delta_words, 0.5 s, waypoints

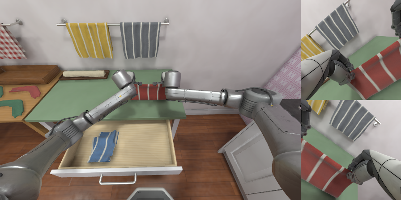R 91 487 610, 0 96 28, 0 -28 96, 0, tips 18 48 133, 25 63 136, 6 62 135, -12 58 132. L -121 487 611, 0 96 28, 0 28 -96, 0, tips 18 -48 132, 25 -62 135, 6 -62 134, -11 -58 131. Base. Head 0 46. Camera 1428, 0 72 69, 100 0 0

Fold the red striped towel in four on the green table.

R down 52 near 48 tipaway 4t501513495i498488496m500495498r500500500 L left 1 down 53 near 49 tipaway 4t501488495i498511496m500502499r500500500 B500500500
